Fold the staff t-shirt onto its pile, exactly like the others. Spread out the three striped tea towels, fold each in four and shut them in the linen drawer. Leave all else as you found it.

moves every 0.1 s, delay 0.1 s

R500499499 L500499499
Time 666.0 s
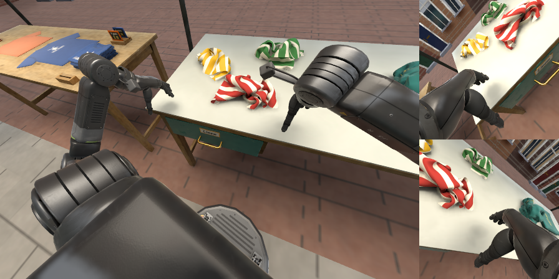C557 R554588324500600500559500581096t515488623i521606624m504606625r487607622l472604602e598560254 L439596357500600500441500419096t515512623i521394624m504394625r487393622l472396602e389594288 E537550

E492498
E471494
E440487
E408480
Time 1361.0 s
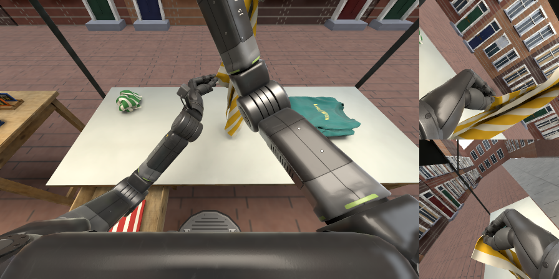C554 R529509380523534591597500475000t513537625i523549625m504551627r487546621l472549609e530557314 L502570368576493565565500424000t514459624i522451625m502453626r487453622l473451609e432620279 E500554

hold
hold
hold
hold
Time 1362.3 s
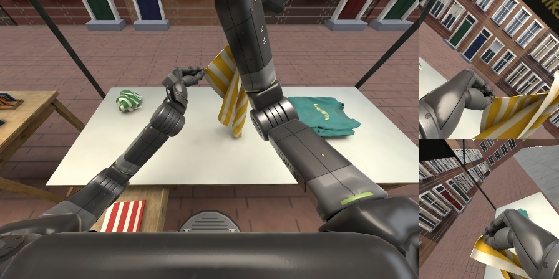C554 R536517377507531595600501492000t512537625i523550626m503551628r487546621l472549609e542570315 L489561366574509567563524426000t513459624i522451625m502453625r487453622l473451609e415610285 E500554

R508515492502492500500e523519497 L484479497504499513500
R507516492502492500500e523519496 L486478497504499513500
R506516492501492500500e518520495 L488478497503499513500
R505516491501492501500e513522493 L488478497503499513500
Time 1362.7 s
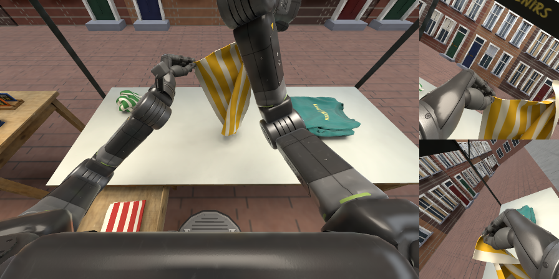C554 R538524374496529596600501504000t512538625i523550626m503551628r487546621l472549609e551578314 L482553365570519568559539429000t513459624i522452625m502453625r487453622l473451609e406601289 E500554

R504517491501492501500t504519493e511523491 L489477497504499514500
R502516491501492501500e511521491 L490477497504499513500
R501517491501492500500e515520491 L492478497504499513500
R500518491502492500500e515521489 L493477497504499513500
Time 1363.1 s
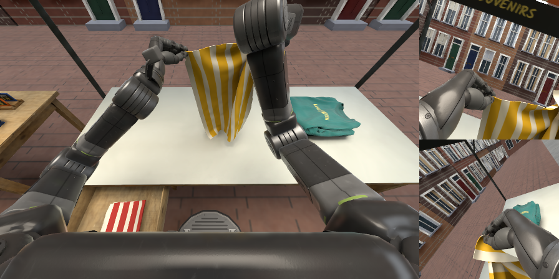C554 R538531371484527595599502516000t512537625i523550626m503551627r487546621l472549609e556587310 L478545365565529571551553432000t513459624i522452625m502453625r487453622l473451609e399591292 E500554

R500518491502492500500e512523487 L495477497504499514500
R498517491501492501500e510522487 L496477497503499514500
R497517491501491501500 L497477497503499513500
R495517491501492501500 L498477497504499513500
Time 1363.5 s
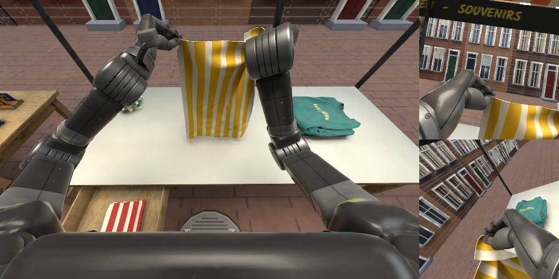C554 R537538368475525593597502526000t513537625i523550626m503551627r487546621l472549609e560594306 L475537364558536573541564435000t513458624i522452625m502453625r487453622l473451609e396583295 E500554

R494518491502492500500 L499478497504500513500
R493517491502492500500 L501478497504500514500
R492516491502492500500 L502478498504499513500e497474507
R491516492501492501500 L503478498504499513500
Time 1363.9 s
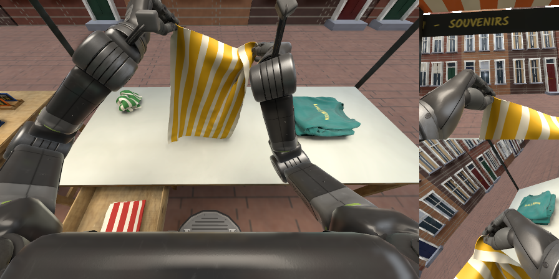C554 R533546364462523590592502538000t513537625i523550626m503551627r487546621l472549609e563604298 L475528364549543576527575440000t512458624i522452625m502453625r487453622l473451609e394571299 E500554

R490516492501491501500e515513486 L503479498504499513500
R489516491502491500500e516511486 L504480497503499513500
R487515491502492500500e511512485 L506480497503499514500
R486514491501492501500e506512485 L508480497504499514500
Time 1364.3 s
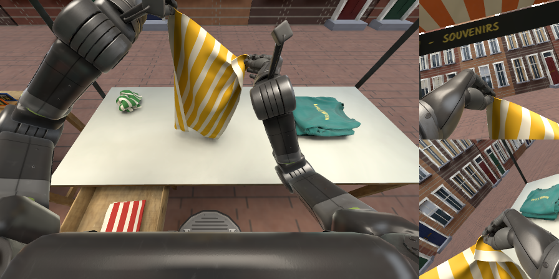C554 R528553361452521585587501549000t513538625i523550626m503551627r487546621l472549609e568610292 L476520363539548579513582444000t512458624i522452625m502453625r487453622l473451609e395561302 E500554

R485513491501491501500e505512485 L508481497504499513500
R484513492501491500500e504512486 L509483497504499513500
R483512492502492500500e503510487 L510484497504499513500
R483511492502492500500e503508488 L511484497504499513500
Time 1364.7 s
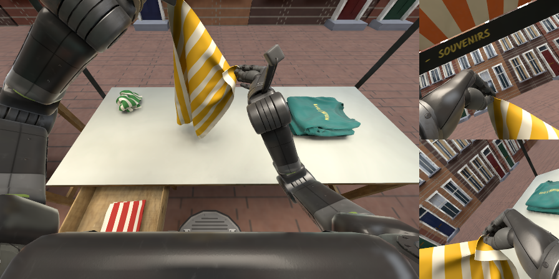C554 R521558358442519580581501558000t513538625i523550626m503551627r487546621l472549609e570613287 L478514363529550582499585448000t512458624i522452625m502453625r487453622l473451609e397554304 E500554

R485508493501494501500e502506491 L510487497503499510500
R489506494501495501500e501504494 L508490497502500507500
Re501503497 L503495498501500504500
R498501498 L501498498
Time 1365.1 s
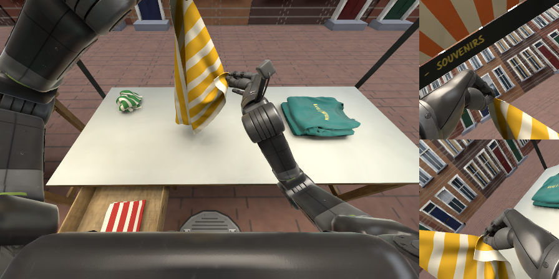C554 R515562355436517575576501565000t513538625i523550626m503551627r487546621l472549609e570616283 L481509363522550584488586451000t512458624i522452625m502453625r487453622l473451609e400547306 E500554

hold
hold
R501499499
hold
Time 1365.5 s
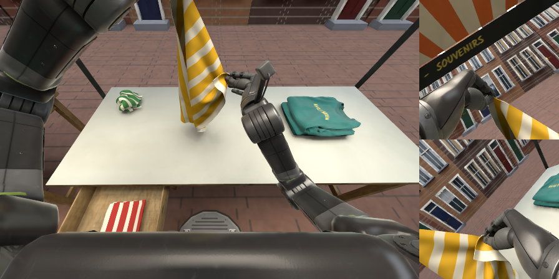C554 R515562355436517575576500565000t513538625i523550626m503551627r487546621l472549609e570616283 L482509363522550584488586451000t512458624i522452625m502453625r487453622l473451609e400546306 E500554

hold
L501498498
hold
hold
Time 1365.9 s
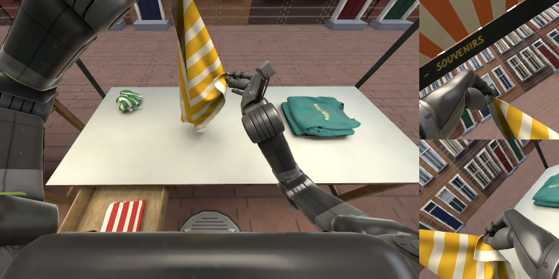C554 R515562355436517575576500565000t513538625i523550626m503551627r487546621l472549609e570616283 L482509362522550584488586451000t512458624i522452625m502453625r487453622l473451609e400546306 E500554

hold
hold
hold
Rt504517494i498491497m502493496r500502501l500501501
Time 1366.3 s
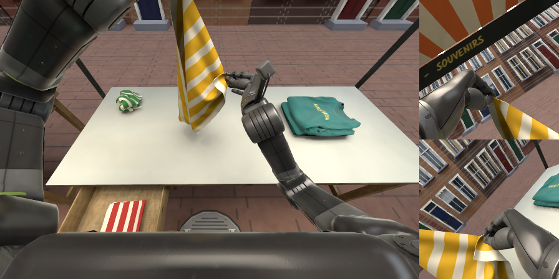C554 R515562355436517575576500565000t513538625i523550626m503551627r487546621l472549609e570616283 L482509362522550584488586451000t512458624i522452625m502453625r487453622l473451609e400546306 E500554

Rt503506497i499502500m501504498r500509501l498508502
Rt502490499i500516501m501516499r499518501l498518501
Rt502482499i499523500m500522498r500525500l499524500
Rt501481500i499520499m500519499l501516499
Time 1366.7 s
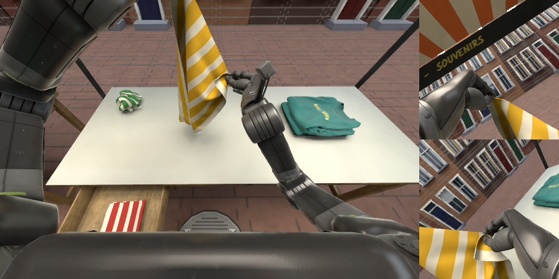C554 R515562355436517575576500565010t514534624i522557627m504561626r487559622l470561610e570616283 L482509362522550584488586451000t512458624i522452625m502453625r487453622l473451609e400546306 E500554

Rt500489500i499513499m500510499r501511499l501509499
Rm500503500l502505499
Ri500502500
hold
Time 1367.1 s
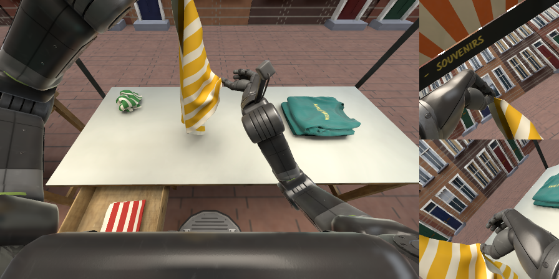C554 R515562355436517575576500565041t515519624i521575626m504575625r487575621l472576609e570616283 L482509362522550584488586451000t512458624i522452625m502453625r487453622l473451609e400546306 E500554

hold
hold
hold
R505501495501498500500
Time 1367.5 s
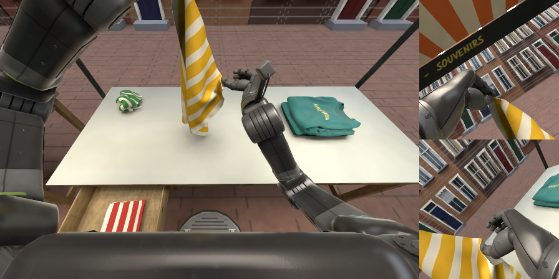C554 R515562355436517575576500565041t515519624i521575626m504575625r487575621l472577609e570616283 L482509362522550584488586451000t512458624i522452625m502453625r487453622l473451609e400546306 E500554

R510505491502496501500
R516509488502493502500
R517511487503492503500
R515512487503491504500
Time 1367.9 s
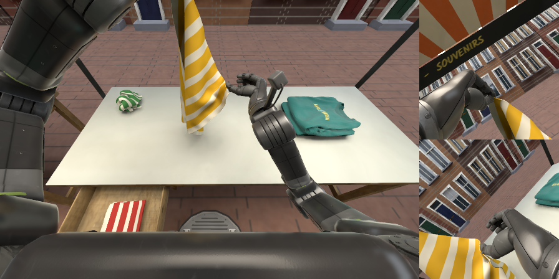C554 R519564352430514570571500570041t515519624i521575626m504575625r487575621l472577609e577618277 L482509362522550584488586451000t512458624i522452625m502453625r487453622l473451609e400546306 E500554

R511514488503492504500e532501466
R506515489502494502500e523501470
R502516491501497501500e512504474
R500517492e504506477
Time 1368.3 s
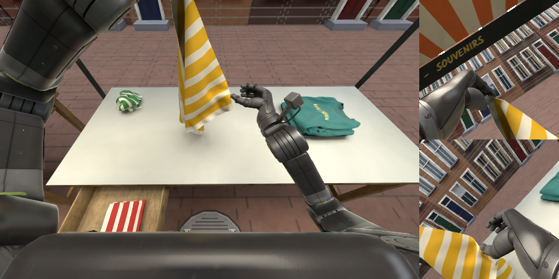C554 R523572347423509563563500577041t515519624i521575626m504575625r488575621l472577609e590620261 L482509363522550584488586451000t512458624i522452625m502453625r487453622l473451609e400547306 E500554

R499518492e502506477
R500520492e501506477
R500522493
R500523495
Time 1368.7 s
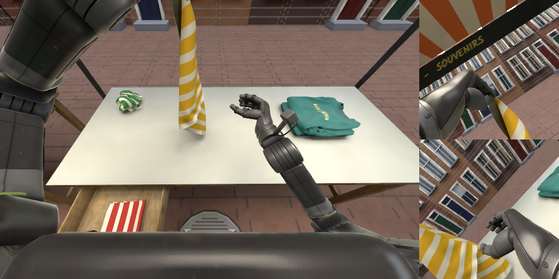C554 R523579344423509563563500577041t515519624i521575626m504575625r488575621l472577609e591622254 L482509363522550584488586451000t512458624i522452625m502453625r487453622l473451609e400546306 E500554

R500523496
R500519497
R500515498
R500508499
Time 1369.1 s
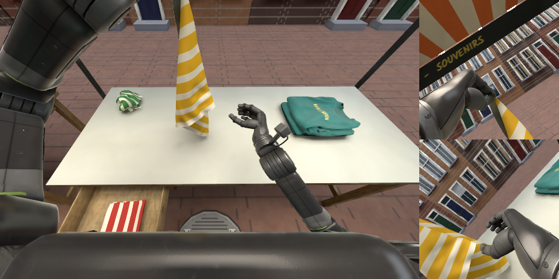C554 R523589343423509563563500577041t515519624i521575626m504575625r488575621l472577609e590624244 L482509363522550584488586451000t512458624i522452625m502453625r487453622l473451609e400546306 E500554

R500502499
hold
hold
hold
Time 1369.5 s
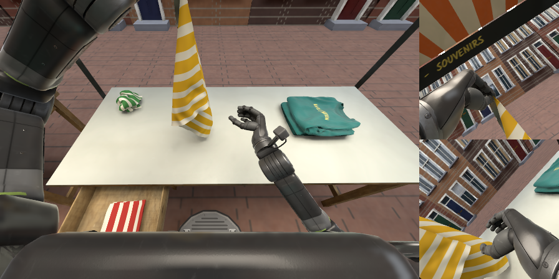C554 R523589343423509563564501577041t515519624i521575626m504575625r488575621l472577609e589625243 L482509362522550584488586451000t512458624i522452625m502453625r487453622l473451609e400546306 E500554

hold
R499499501
hold
hold
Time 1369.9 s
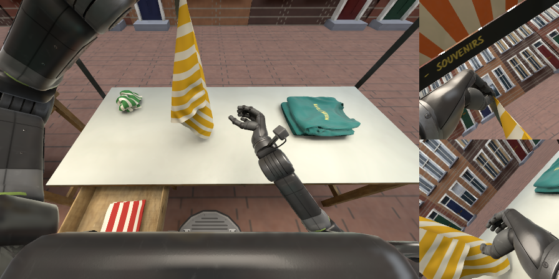C554 R523589343423509563564500577041t515519624i521575626m504575625r488575621l472577609e589625243 L482509362522550584488586451000t512458624i522452625m502453625r487453622l473451609e400546306 E500554

hold
hold
hold
hold
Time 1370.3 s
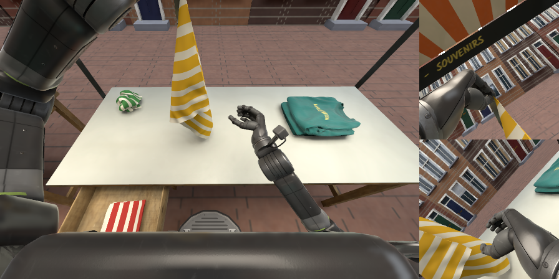C554 R523589343423509563564501577041t515519624i521575626m504575625r488575621l472577609e589625243 L482509362522550584488586451000t512458624i522452625m502453625r487453622l473451609e400546306 E500554

hold
hold
hold
hold
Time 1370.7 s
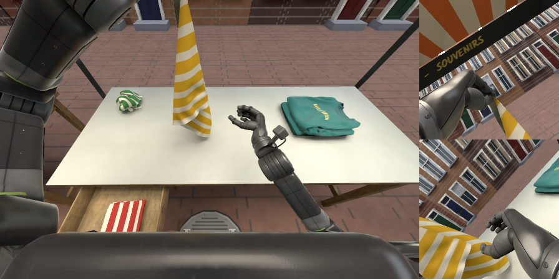C554 R523589343423509563564501577041t515519624i521575626m504575625r488575621l472577609e589625243 L482509362522550584488586451000t512458624i522452625m502453625r487453622l473451609e400546306 E500554

hold
hold
hold
hold
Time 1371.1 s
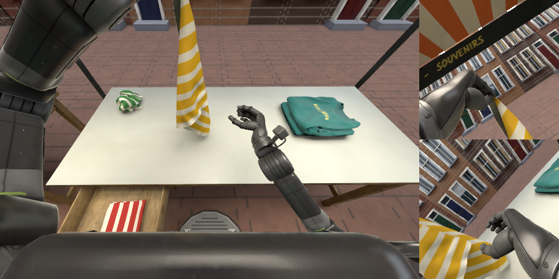C554 R523589343423509563564501577041t515519624i521575626m504575625r488575621l472577609e589625243 L482509363522550584488586451000t512458624i522452625m502453625r487453622l473451609e400546306 E500554

hold
hold
hold
hold
